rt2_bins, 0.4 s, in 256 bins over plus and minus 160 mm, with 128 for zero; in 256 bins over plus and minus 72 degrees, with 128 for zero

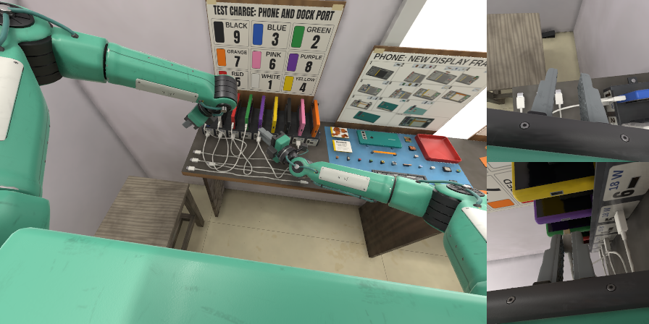R 676 12 82, 71 70 0, 0 -1 -100, 11. L 602 261 178, 20 67 -71, 96 -27 1, 25. Base. Camera 129 10 631, 58 8 -81, 14 -99 0

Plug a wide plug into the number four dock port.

0 131 129 128 128 128 128 255 128 128 128 128 128 128 198 128 128 128
